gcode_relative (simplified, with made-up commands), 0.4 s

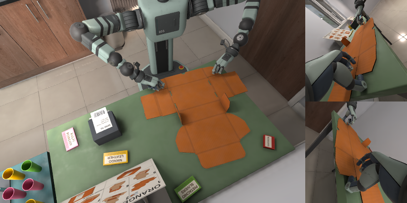R 463 -157 5, 15 25 -96, 47 83 29, 22, tips 13 15 91, 14 63 91, 5 37 62, -8 34 56. L 455 182 5, 16 -25 -96, -49 82 -30, 22, tips 12 -15 90, 14 -63 91, 5 -37 63, -8 -34 56. Base. Camera 1023 -252 821, -51 5 -86, 24 97 -9

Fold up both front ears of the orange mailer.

T1 G91 G1 X-0.4 Y3.7 Z-0.2 A0.4 B0.1 C0.4 S21.3
T2 G91 G1 X-0.1 Y-2.5 Z0.4 A0.0 B0.0 C0.0 S21.7
T2 M100 (thumb) 1.1 -0.5 -0.2
